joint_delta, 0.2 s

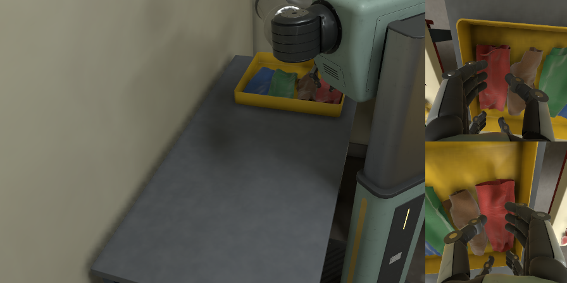R joints 97 41 -126 96 -61 3 -78, 517 -290 92, -4 -3 -100, -75 -66 5, 32, tips 0 -26 145, 23 24 146, 0 24 146, -23 24 147. L joints 82 -19 -107 67 -72 2 39, 423 -185 88, -4 -3 -100, 74 67 -6, 31, tips 0 26 145, 23 -24 147, 0 -23 147, -23 -24 147. Torso joints 816. Base. Camera -732 843 998, 72 -33 -61, -47 -88 -7

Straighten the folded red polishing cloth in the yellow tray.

R480497496501513482503498t500503499i500499500m500499500r500498500 L482480484456515503481497t500497499i500502500m500501500r500502499 B500500500
